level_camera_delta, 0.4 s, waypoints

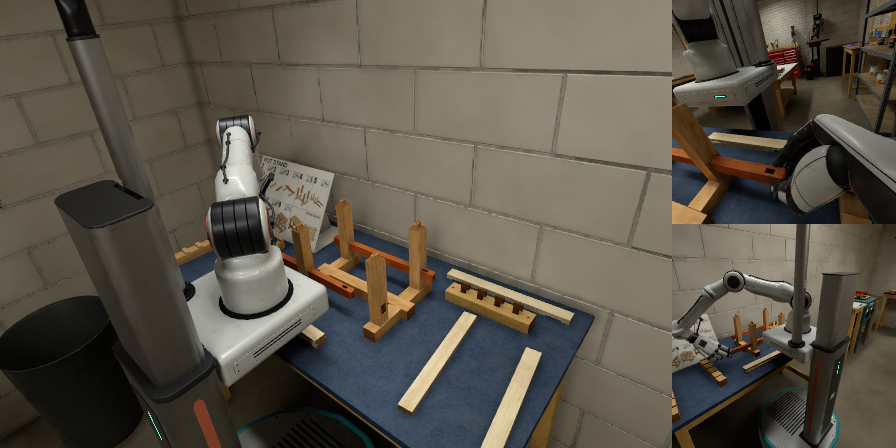R -298 709 1170, 51 71 -48, -69 0 -73, 14, tips 21 48 176, 33 83 178, 8 83 177, -14 58 85, -30 57 77. Base. Camera 804, -5 47 88, 100 10 0

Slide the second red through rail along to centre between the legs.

R521500478501499500486t504534486i497482493m499484492r499501496l499502495 B500500500
